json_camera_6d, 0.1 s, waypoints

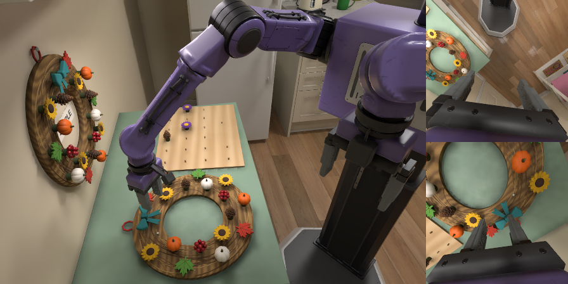R -172 159 807, 4 77 63, -42 59 -69, 46. L 241 70 486, 5 77 64, 67 45 -59, 94. Base. Camera 738, -5 -77 -64
{"right": {"position": [-0.172, 0.159, 0.807], "rotation": [0.907, 0.238, -0.346, -0.419, 0.587, -0.693], "gripper": 0.046}, "left": {"position": [0.241, 0.070, 0.486], "rotation": [0.740, -0.458, 0.493, 0.671, 0.453, -0.587], "gripper": 0.094}, "base": [0.000, 0.000, 0.000]}

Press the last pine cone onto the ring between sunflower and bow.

{"right": {"position": [-0.177, 0.083, 0.897], "rotation": [0.904, 0.241, -0.353, -0.425, 0.594, -0.683], "gripper": 0.046}, "left": {"position": [0.242, 0.070, 0.486], "rotation": [0.740, -0.457, 0.494, 0.671, 0.453, -0.587], "gripper": 0.094}, "base": [0.000, 0.000, 0.001]}
